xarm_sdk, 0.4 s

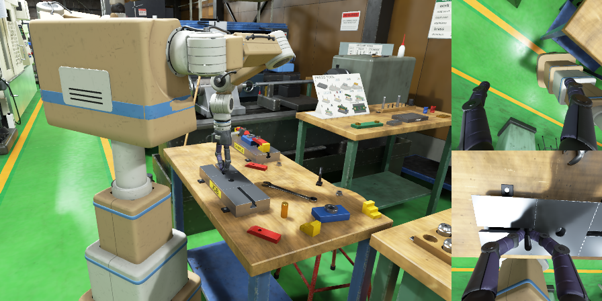R 265 -190 63, -1 -3 -100, -57 -82 3, 4, tips 0 -10 146, 0 11 146. L 325 400 240, 0 0 -100, 0 -100 0, 126, tips 0 75 146, 0 -74 147. Base. Camera -642 -706 520, 82 46 -35, 49 -87 1
right.set_servo_cartesian([264.6, -189.9, 62.5, 178.2, -0.9, -35.1])
right.set_gripper_position(29)
right.move_thumb(0.0, -10.3, 145.8)
right.move_index(0.0, 10.6, 146.4)
left.set_servo_cartesian([324.8, 400.2, 240.2, 179.9, 0.1, 0.0])
left.set_gripper_position(850)
left.move_thumb(0.0, 74.6, 146.0)
left.move_index(0.0, -74.0, 146.6)
base.move(0.0, 0.0, 0.0)

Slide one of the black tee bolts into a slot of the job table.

right.set_servo_cartesian([264.4, -190.2, 74.3, 179.2, -0.4, -35.1])
right.set_gripper_position(146)
right.move_thumb(0.0, -21.8, 145.4)
right.move_index(0.0, 21.8, 145.9)
left.set_servo_cartesian([324.7, 400.1, 240.3, 180.0, 0.0, 0.0])
